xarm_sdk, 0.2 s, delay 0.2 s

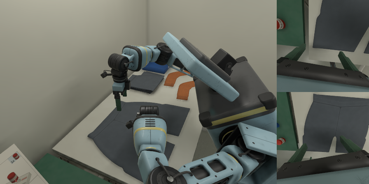R 553 -31 279, 0 0 -100, 0 -100 0, 110. L 398 157 157, 1 1 -100, -39 -92 -1, 110. Base. Camera 335 717 839, 15 -82 -55, -99 -16 -2
right.set_servo_cartesian([552.8, -31.4, 279.3, 180.0, 0.0, 0.0])
right.set_gripper_position(850)
left.set_servo_cartesian([398.4, 157.0, 156.6, -179.3, -0.1, -23.0])
left.set_gripper_position(850)
base.move(0.0, 0.0, 0.0)

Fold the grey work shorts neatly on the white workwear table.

right.set_servo_cartesian([552.6, -31.2, 279.4, 180.0, 0.0, 0.0])
left.set_servo_cartesian([398.1, 157.3, 156.6, -179.2, -0.1, -23.0])
base.move(8.8, 0.9, 6.5)
